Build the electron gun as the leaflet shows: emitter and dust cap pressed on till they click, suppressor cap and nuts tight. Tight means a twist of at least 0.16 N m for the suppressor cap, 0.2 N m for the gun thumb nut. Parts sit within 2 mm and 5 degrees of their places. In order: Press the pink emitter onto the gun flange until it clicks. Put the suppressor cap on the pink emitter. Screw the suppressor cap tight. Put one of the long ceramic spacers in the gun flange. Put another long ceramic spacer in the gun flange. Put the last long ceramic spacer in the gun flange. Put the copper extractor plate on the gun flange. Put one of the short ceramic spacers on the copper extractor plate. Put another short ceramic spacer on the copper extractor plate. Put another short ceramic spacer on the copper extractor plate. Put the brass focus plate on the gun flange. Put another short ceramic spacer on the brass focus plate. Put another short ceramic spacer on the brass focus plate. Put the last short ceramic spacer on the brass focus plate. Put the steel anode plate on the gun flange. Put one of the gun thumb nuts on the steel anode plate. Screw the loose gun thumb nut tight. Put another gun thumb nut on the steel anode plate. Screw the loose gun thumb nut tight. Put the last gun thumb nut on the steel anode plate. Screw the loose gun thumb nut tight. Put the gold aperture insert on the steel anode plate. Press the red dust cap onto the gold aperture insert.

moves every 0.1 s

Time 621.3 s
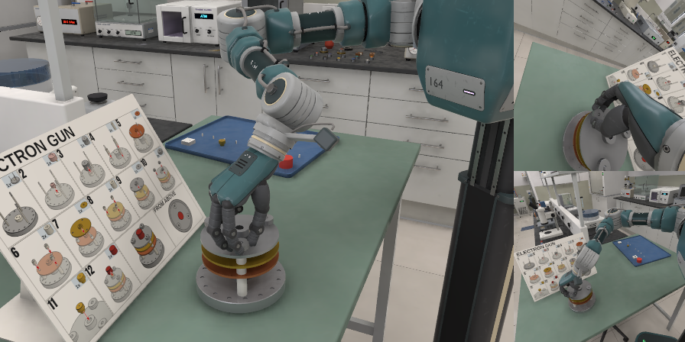C525 R492601409501600499412500453015t517533624i525560626m506564626r490542556l478541551e494540503

R502500503502552500500e509508454
R503500504502551500500t498511497i497489496r499502499
R504500504503551499500e514504455
R505500504503552499500e515487455
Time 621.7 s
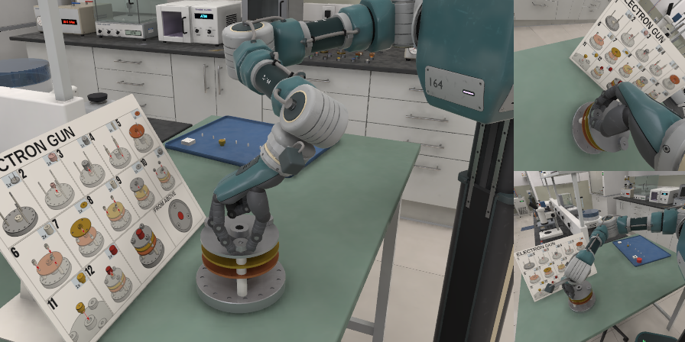C525 R491601409500600498404501528015t518531624i524560625m507563625r490543556l478541551e498543484

R506500504502547499500t496512496m498489495e514477461
R506499503502528500500e510485476
R506499503e505495489
hold
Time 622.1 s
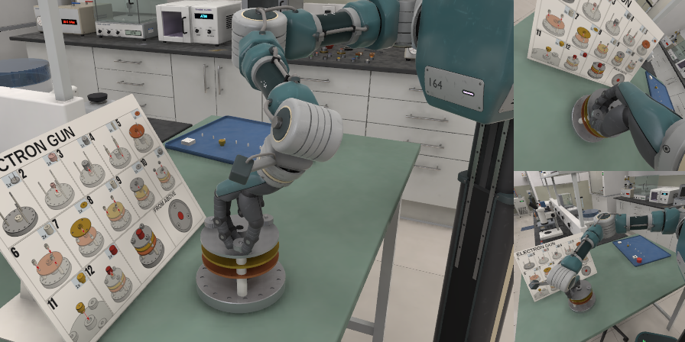C525 R491601410499600499425500567015t519531624i524560625m506562625r489543556l478541551e502537474

Rt494512496m500490496
R502499501500500500500
hold
hold
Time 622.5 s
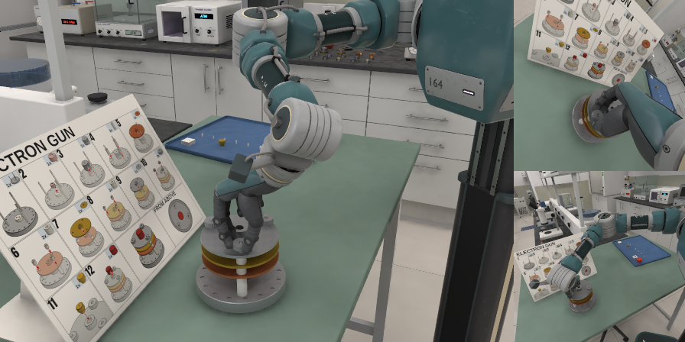C525 R491601409498600498426500567015t517530624i524559625m506562625r489543556l478541551e502537474

hold
R501500500500500500500t494513495i499491497m500491496
hold
hold
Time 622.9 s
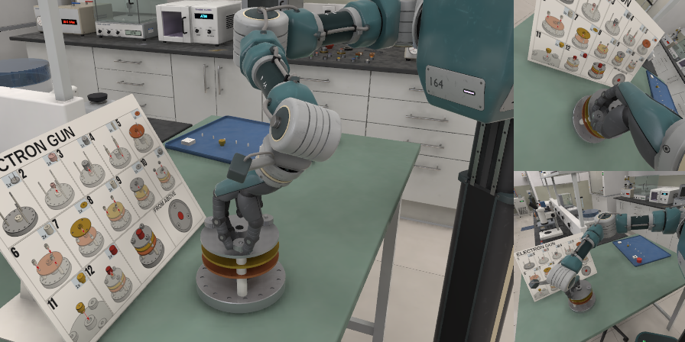C525 R491601409498600497426500567015t514529624i524557625m506562625r489543556l478541551e502537474

Rt498515496i498494498
R501500500500500500500
hold
hold
hold
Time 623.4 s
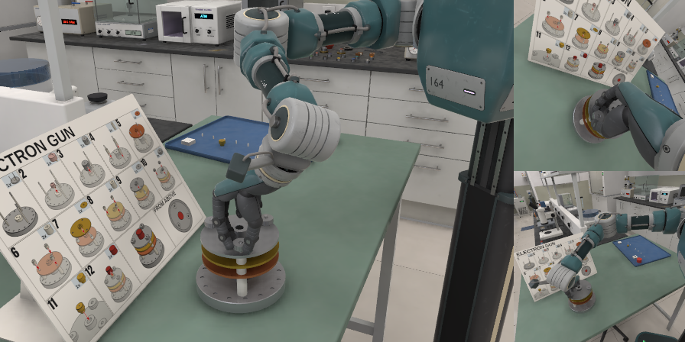C525 R490601409498600497426501567015t513529624i523556625m507562625r489543556l478541551e502537474

hold
R505499502502498499500t500508498i500497499m500495498
R509499504503497498500t500501500i500501500m500499500
R509499504502497499500t499499500m500501500
